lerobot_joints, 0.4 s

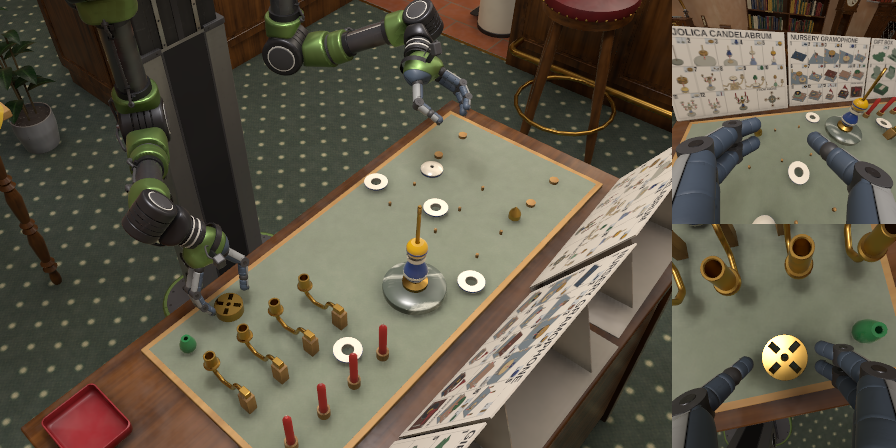R joints 31 -13 116 45 -101 68, 418 -313 60, 34 -4 -94, -11 -99 0, 67, tips 0 -42 145, 12 41 147, -12 41 147. L joints 30 -10 124 72 -95 41, 520 251 236, 88 -23 -42, -25 -97 0, 50, tips 0 34 146, 12 -33 146, -12 -34 147. Torso joints 718. Base. Camera 1182 -725 1112, -50 48 -72, 72 70 -4
{"right_j1.pos": 31.4, "right_j2.pos": -12.7, "right_j3.pos": 116.3, "right_j4.pos": 45.2, "right_j5.pos": -101.4, "right_j6.pos": 67.8, "right_grip.pos": 53, "right_thumb_x.pos": 0.0, "right_thumb_y.pos": -42.4, "right_thumb_z.pos": 145.3, "right_index_x.pos": 11.5, "right_index_y.pos": 41.3, "right_index_z.pos": 146.7, "right_middle_x.pos": -11.5, "right_middle_y.pos": 41.3, "right_middle_z.pos": 146.7, "left_j1.pos": 29.9, "left_j2.pos": -9.7, "left_j3.pos": 124.1, "left_j4.pos": 71.8, "left_j5.pos": -95.5, "left_j6.pos": 40.8, "left_grip.pos": 40, "left_thumb_x.pos": 0.0, "left_thumb_y.pos": 34.3, "left_thumb_z.pos": 145.5, "left_index_x.pos": 11.5, "left_index_y.pos": -33.0, "left_index_z.pos": 146.2, "left_middle_x.pos": -11.5, "left_middle_y.pos": -33.5, "left_middle_z.pos": 146.9, "t1.pos": 718.0, "forward.pos": 0.0, "left.pos": 0.0, "turn_left.pos": 0.0}

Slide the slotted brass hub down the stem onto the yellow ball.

{"right_j1.pos": 31.5, "right_j2.pos": -12.8, "right_j3.pos": 112.4, "right_j4.pos": 44.7, "right_j5.pos": -98.9, "right_j6.pos": 64.8, "right_grip.pos": 35, "right_thumb_x.pos": 0.0, "right_thumb_y.pos": -30.1, "right_thumb_z.pos": 145.3, "right_index_x.pos": 11.5, "right_index_y.pos": 29.1, "right_index_z.pos": 146.7, "right_middle_x.pos": -11.5, "right_middle_y.pos": 29.1, "right_middle_z.pos": 146.7, "left_j1.pos": 29.9, "left_j2.pos": -9.7, "left_j3.pos": 124.1, "left_j4.pos": 71.8, "left_j5.pos": -95.4, "left_j6.pos": 40.8, "left_grip.pos": 40, "left_thumb_x.pos": 0.0, "left_thumb_y.pos": 33.8, "left_thumb_z.pos": 145.6, "left_index_x.pos": 11.5, "left_index_y.pos": -32.6, "left_index_z.pos": 146.2, "left_middle_x.pos": -11.5, "left_middle_y.pos": -33.8, "left_middle_z.pos": 146.9, "t1.pos": 718.0, "forward.pos": 0.0, "left.pos": 0.0, "turn_left.pos": 0.0}
